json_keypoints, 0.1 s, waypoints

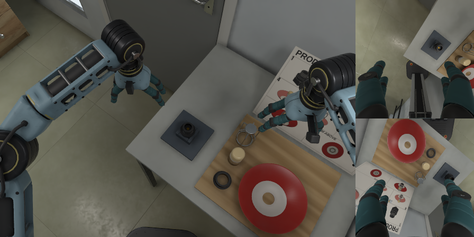R 470 -337 356, 0 0 -100, 0 100 0, 112, tips 19 -66 131, 19 66 131, -19 66 131, -19 -66 131. L 538 57 328, 0 0 -100, 0 -100 0, 112, tips 19 66 131, 19 -66 131, -19 -66 131, -19 66 131. Base. Camera 193 -81 981, 40 3 -92, 7 -100 -1
{"right": {"points": [470.2, -337.5, 476.2, 469.8, -403.1, 356.1, 470.0, -271.4, 356.4], "thumb": [18.6, -65.8, 131.2], "index": [18.6, 65.7, 131.2], "middle": [-18.6, 65.7, 131.2], "ring": [-18.6, -65.7, 131.2]}, "left": {"points": [538.5, 56.8, 447.5, 538.2, -8.7, 327.3, 538.1, 123.0, 327.7], "thumb": [18.6, 66.1, 131.0], "index": [18.6, -66.1, 131.0], "middle": [-18.6, -66.1, 131.0], "ring": [-18.6, 66.1, 131.0]}, "base": [0.0, 0.0, 0.000]}

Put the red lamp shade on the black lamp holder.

{"right": {"points": [468.8, -336.4, 477.0, 468.7, -402.2, 356.9, 468.8, -270.5, 357.0]}, "left": {"points": [532.5, 52.4, 443.2, 532.5, -11.1, 323.0, 539.1, 116.4, 323.4], "thumb": [18.6, 60.1, 131.0], "index": [18.6, -60.1, 131.0], "middle": [-18.6, -60.1, 131.0], "ring": [-18.6, 60.1, 131.0]}, "base": [0.0, -0.2, 0.001]}
